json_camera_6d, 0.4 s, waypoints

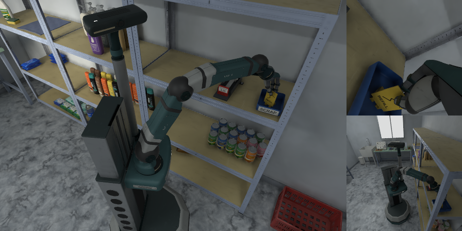R 490 -116 1090, 27 80 54, 75 -52 40, 0, tips 16 37 124, 20 51 125, 5 50 125. Base. Camera 768, -2 -72 -69
{"arm": {"position": [0.490, -0.116, 1.090], "rotation": [-0.600, -0.301, 0.741, 0.754, -0.521, 0.399], "gripper": 0.000, "thumb": [0.016, 0.037, 0.124], "index": [0.020, 0.051, 0.125], "middle": [0.005, 0.050, 0.125]}, "base": [0.000, 0.000, 0.000]}

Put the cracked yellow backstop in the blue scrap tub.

{"arm": {"position": [0.490, -0.118, 1.088], "rotation": [-0.600, -0.301, 0.741, 0.754, -0.521, 0.400], "gripper": 0.003, "thumb": [0.016, 0.034, 0.124], "index": [0.021, 0.054, 0.125], "middle": [0.005, 0.054, 0.125]}, "base": [0.000, 0.000, 0.000]}
